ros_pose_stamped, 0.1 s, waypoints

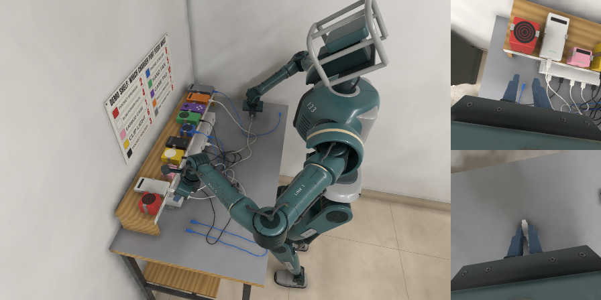R 377 -438 15, 4 -42 -91, -100 -9 0, 11. L 533 322 204, 43 0 -90, 0 -100 0, 28. Base. Camera 218 894 1060, 17 -69 -71, -97 -23 -1
right_pose: {position: {x: 0.3773, y: -0.4381, z: 0.0151}, orientation: {x: 0.723, y: -0.657, z: 0.159, w: 0.144}}
right_gripper: {position: 0.0115}
left_pose: {position: {x: 0.5330, y: 0.3224, z: 0.2037}, orientation: {x: 0.975, y: 0.003, z: 0.221, w: 0.001}}
left_gripper: {position: 0.0279}
base: {forward: 0.0000, left: 0.0000, turn_left: 0.000}

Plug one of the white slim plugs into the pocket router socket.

right_pose: {position: {x: 0.3814, y: -0.4393, z: 0.0281}, orientation: {x: 0.723, y: -0.657, z: 0.159, w: 0.142}}
right_gripper: {position: 0.0000}
left_pose: {position: {x: 0.5338, y: 0.3220, z: 0.2034}, orientation: {x: 0.975, y: 0.003, z: 0.220, w: 0.000}}
base: {forward: 0.0000, left: 0.0002, turn_left: 0.000}
